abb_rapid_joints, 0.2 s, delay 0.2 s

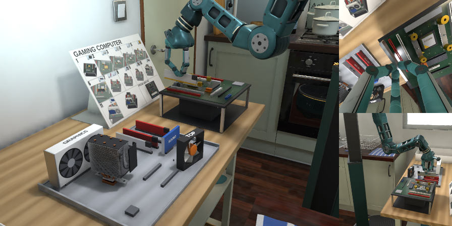R joints 48 12 104 27 -86 140, 389 -268 186, 0 -1 -100, -100 4 0, 1, tips 0 -5 151, 12 7 152, -6 3 150. Torso joints 824. Base. Camera 434 757 488, -1 -91 -41, -100 1 0
MoveAbsJ [47.6,12.1,104.5,26.6,-86.3,140.1], vmax, fine, tool0;
g_MoveTo 0.8;
Set_thumb [0.0,-5.5,150.6];
Set_index [12.3,7.1,152.2];
Set_middle [-5.6,3.2,150.2];
Set_torso [823.6];
Set_base [0.0,0.0,0.0];

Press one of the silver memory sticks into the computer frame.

MoveAbsJ [63.8,20.0,98.4,32.5,-94.9,128.6], vmax, fine, tool0;
g_MoveTo 39.4;
Set_thumb [0.0,21.9,128.9];
Set_index [-26.0,-15.5,116.9];
Set_middle [27.7,-16.4,116.7];
Set_base [0.1,0.0,0.0];
